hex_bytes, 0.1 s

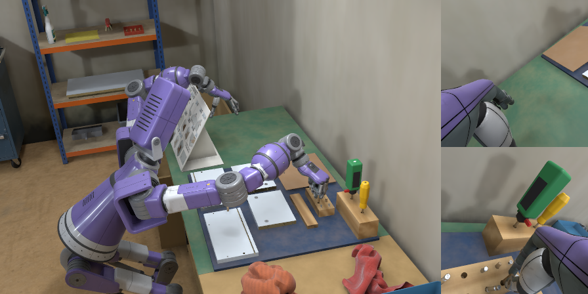R 294 1080 1521, 4 100 -3, 81 -5 -59, 0, tips 15 36 124, 16 55 125, 7 44 63, -10 42 56. L -47 985 2057, 0 100 0, -98 0 -19, 96, tips 15 12 123, 21 -106 124, 4 -106 125, -13 -107 122. Base. Camera 1999, -3 49 87, 100 6 0

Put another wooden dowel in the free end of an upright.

7D07FE7657FE8037E3FFF800800800800800800800800800800800800800800800800800800000800800800800800800800800800800800800800800800
